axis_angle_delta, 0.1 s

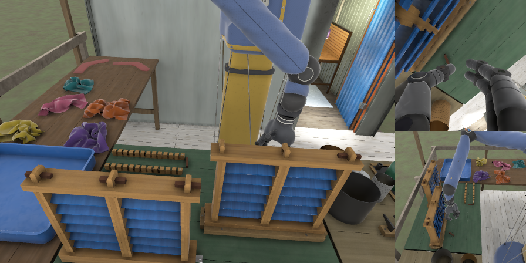R 758 -38 995, -1 -6 -100, -78 -63 5, 22, tips 0 -23 176, 15 21 178, -15 21 178. Base. Camera 1442 -305 1613, -81 -2 -59, -5 100 4

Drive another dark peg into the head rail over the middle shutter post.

position: 0.5 2.5 -4.8; rotation: 0.12 0.04 0.99 9.1; gripper: 2.1; thumb: 0.0 0.0 0.0; index: 0.0 0.0 0.0; middle: 0.0 0.0 0.0
base: 0.0 0.0 0.0
